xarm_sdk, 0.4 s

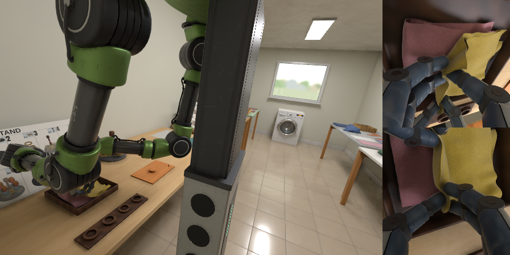R 418 36 876, 24 -36 -90, -7 -93 36, 0, tips 0 -8 144, 12 5 148, -12 7 146. L 500 36 875, -25 -35 -90, 2 -93 36, 0, tips 0 7 145, 12 -5 145, -12 -5 148. Base. Camera -212 495 1381, 36 -90 -26, -91 -39 11
right.set_servo_cartesian([417.7, 36.2, 876.2, 158.4, -14.3, 1.4])
right.set_gripper_position(0)
right.move_thumb(0.0, -8.0, 144.5)
right.move_index(11.5, 4.8, 148.1)
right.move_middle(-11.5, 6.6, 145.6)
left.set_servo_cartesian([500.1, 36.1, 874.8, 158.3, 13.9, -4.3])
left.set_gripper_position(0)
left.move_thumb(0.0, 6.7, 145.1)
left.move_index(11.5, -5.2, 145.2)
left.move_middle(-11.5, -5.0, 148.2)
base.move(0.0, 0.0, 0.0)

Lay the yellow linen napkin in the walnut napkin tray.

right.set_servo_cartesian([417.0, 57.2, 861.4, 155.5, -14.1, 2.1])
right.move_thumb(0.0, 15.0, 131.6)
right.move_index(11.5, -18.3, 135.9)
right.move_middle(-11.5, -10.5, 137.8)
left.set_servo_cartesian([502.2, 55.5, 860.5, 155.3, 13.4, -5.0])
left.move_thumb(0.0, -17.4, 131.0)
left.move_index(11.5, 9.8, 137.3)
left.move_middle(-11.5, 18.3, 136.0)
base.move(0.0, -0.2, 0.0)
